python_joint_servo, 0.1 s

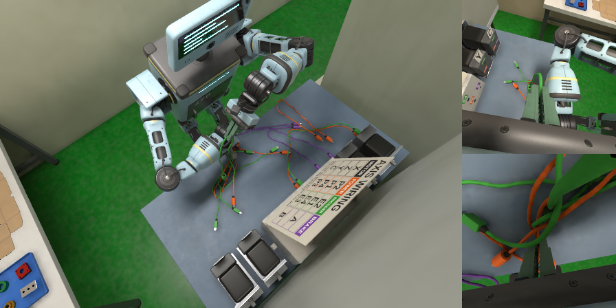R joints 94 31 -94 129 69 -90 98, 320 -91 36, 0 -1 -100, 0 -100 1, 4. L joints 133 10 -77 87 115 -67 -8, 429 -139 418, 0 -64 -77, -100 0 0, 4. Torso joints 441. Base. Camera 807 -381 1198, -37 23 -90, 64 76 -7
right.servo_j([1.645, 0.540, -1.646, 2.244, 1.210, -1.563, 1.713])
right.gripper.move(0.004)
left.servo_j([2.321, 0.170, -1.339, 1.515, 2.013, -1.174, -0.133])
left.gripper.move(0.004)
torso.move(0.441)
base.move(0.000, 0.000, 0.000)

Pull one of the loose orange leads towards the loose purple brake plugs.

right.servo_j([1.645, 0.537, -1.646, 2.244, 1.210, -1.563, 1.714])
right.gripper.move(0.000)
left.servo_j([2.321, 0.169, -1.338, 1.512, 2.013, -1.174, -0.133])
left.gripper.move(0.000)
